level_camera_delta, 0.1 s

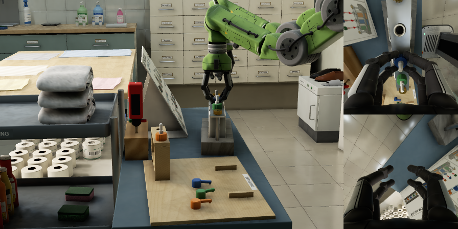R 180 350 1899, 0 100 0, -70 0 -72, 30, tips 19 -23 146, 18 23 147, -18 23 147, -18 -23 147. L 141 371 1598, 0 100 0, 99 0 -14, 8, tips 18 13 147, 18 -11 147, -18 -11 147, -18 11 148. Base. Camera 519, 0 26 97, 100 1 0

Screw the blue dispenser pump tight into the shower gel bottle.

R500500500500500500501t500500500i500500500m500500500r500500500 L500500500500500500501t500501500i500500499m500507499r500500500 B500500500
